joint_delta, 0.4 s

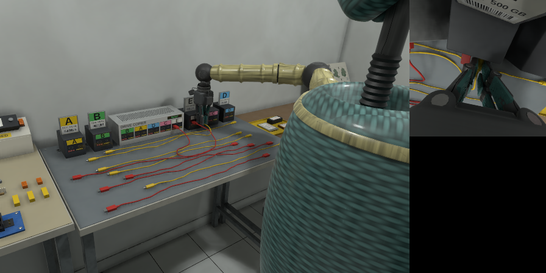R joints 119 79 56 91 -85 -84 39, 671 -685 58, -1 0 -100, -48 -88 0, 11. Torso joints 567. Base. Camera 113 577 598, 36 -84 -41, -91 -42 6

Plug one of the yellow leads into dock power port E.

R495490498478506510487489 B500500500
